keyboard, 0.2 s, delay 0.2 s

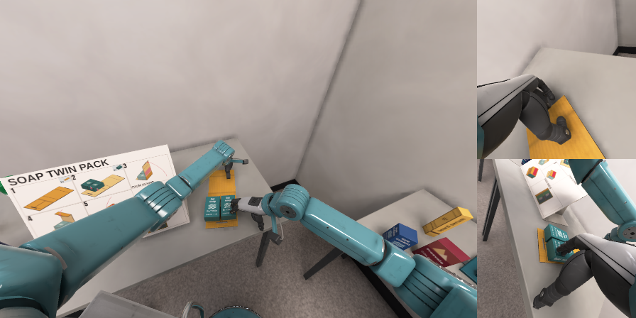R 29 538 270, -5 100 4, -85 -7 52, 96, tips 15 -12 123, 21 106 124, 4 107 125. L -48 584 530, 1 99 -11, 7 -11 -99, 26, tips 16 -18 106, 16 -75 107, 6 -44 74. Base. Head 14 43. Camera 584, 0 68 73, 100 0 0

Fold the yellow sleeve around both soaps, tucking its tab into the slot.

L> s5 x1
